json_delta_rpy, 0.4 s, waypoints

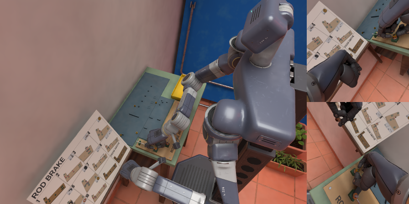R 335 157 28, 0 0 -100, 89 46 0, 7, tips 17 31 106, 18 63 108, 7 43 74, -9 40 66, -21 39 59. L 362 338 66, -1 0 -100, -90 43 1, 0, tips 21 -44 80, 18 -47 124, 6 -44 74, -10 -40 66, -22 -39 60. Base. Camera 138 635 1005, 26 -59 -76, -92 -39 0

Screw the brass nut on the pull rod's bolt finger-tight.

{"right": {"position": {"x": 0.0, "y": 0.5, "z": -0.1}, "rotation": {"roll": 0.1, "pitch": 0.0, "yaw": 0.0}, "grip": 0.00, "thumb": {"thumb_x": 0.0, "thumb_y": 4.0, "thumb_z": 0.0}, "index": {"index_x": 0.3, "index_y": -7.6, "index_z": 0.2}, "middle": {"middle_x": 0.0, "middle_y": 0.1, "middle_z": 0.2}, "ring": {"ring_x": 0.0, "ring_y": 0.0, "ring_z": 0.1}, "little": {"little_x": 0.2, "little_y": 0.7, "little_z": -0.8}}, "left": {"position": {"x": 0.1, "y": 0.3, "z": -0.2}, "thumb": {"thumb_x": -0.1, "thumb_y": 0.3, "thumb_z": 0.2}, "index": {"index_x": -0.1, "index_y": -0.6, "index_z": 0.5}, "middle": {"middle_x": 0.0, "middle_y": 0.0, "middle_z": -0.1}, "ring": {"ring_x": 0.0, "ring_y": 0.0, "ring_z": -0.1}, "little": {"little_x": 0.3, "little_y": 0.0, "little_z": 0.2}}}
